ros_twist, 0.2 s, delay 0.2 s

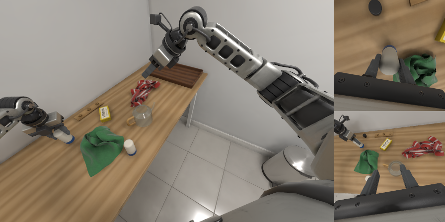R 540 -82 348, 41 54 -74, 80 -59 1, 51. L 554 349 91, 13 -3 -99, 19 -98 5, 41. Base. Camera 117 -23 577, 66 -20 -73, -29 -96 0

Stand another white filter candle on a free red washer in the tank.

right_twist: {linear: {x: -0.097, y: 0.127, z: -0.176}, angular: {x: -0.41, y: 0.20, z: 0.23}}
right_gripper: {position: 0.057}
left_twist: {linear: {x: 0.011, y: -0.046, z: 0.219}, angular: {x: -0.02, y: -0.51, z: -0.48}}
left_gripper: {position: 0.031}
cmd_vel: {linear: {x: 0.000, y: 0.000}, angular: {z: 0.00}}
